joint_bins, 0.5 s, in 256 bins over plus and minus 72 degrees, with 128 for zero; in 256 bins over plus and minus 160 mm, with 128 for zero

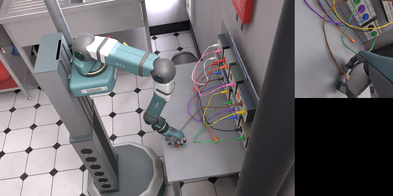R joints 29 90 111 -61 -22, 378 -175 -3, -5 -23 -97, 98 -20 0, 2, tips 18 34 106, 18 58 107, 7 44 67. Torso joints 900. Camera 326 -975 1359, -4 64 -76, 99 -9 -13

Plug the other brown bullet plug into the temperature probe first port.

118 105 145 139 117 0 128 129 128 128 128 128 128 129 126 128
